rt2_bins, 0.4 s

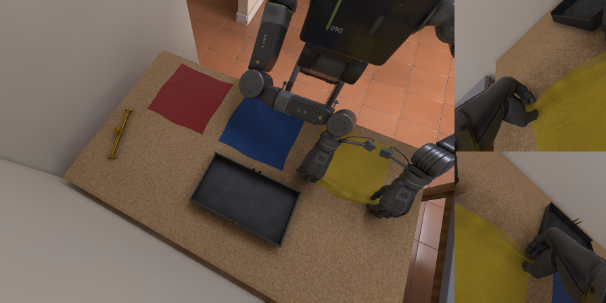R 430 97 15, 0 0 -100, 100 -1 0, 16, tips 15 30 125, 21 63 126, 4 58 125, -12 57 122, -28 59 109. L 435 315 16, 1 0 -100, -100 2 -1, 18, tips 15 -30 125, 21 -60 126, 4 -65 126, -12 -57 122, -28 -59 109. Base. Camera 730 -64 759, -31 -19 -93, -45 89 -3

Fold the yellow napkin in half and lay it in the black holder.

0 125 128 129 128 128 128 255 128 134 128 128 123 128 128 123 128 128 122 128 129 123 128 125 128 128 128 128 128 236 128 122 128 128 127 128 128 128 128 128 134 128 129 133 128 128 128 128
